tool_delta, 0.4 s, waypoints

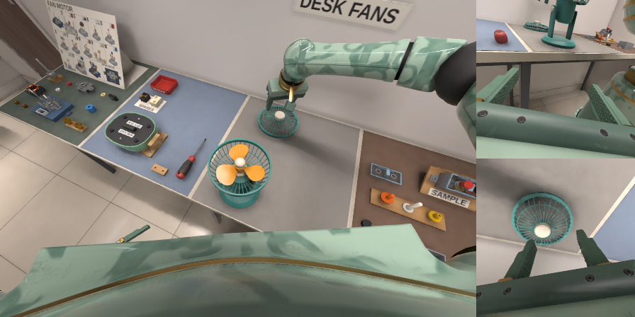R 144 459 473, -3 97 25, -99 0 -14, 64. L -262 613 36, 80 7 59, 59 4 -80, 110. Base. Camera 623, 0 87 49, 100 0 0

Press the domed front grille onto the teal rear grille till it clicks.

R460457580501489504500 L500500500 B500500500
